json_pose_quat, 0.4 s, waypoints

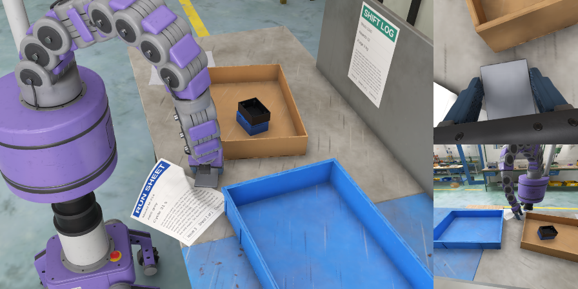R 434 -139 17, 15 45 -88, 95 -32 0, 69. Base. Camera 207 -1153 978, 19 74 -64, 97 -25 -1
{"arm": {"position": [0.434, -0.139, 0.017], "rotation": [0.143, -0.788, -0.565, -0.196], "gripper": 0.069}, "base": [0.000, 0.000, 0.000]}

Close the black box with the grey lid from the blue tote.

{"arm": {"position": [0.435, -0.140, 0.025], "rotation": [0.139, -0.794, -0.559, -0.194], "gripper": 0.059}}
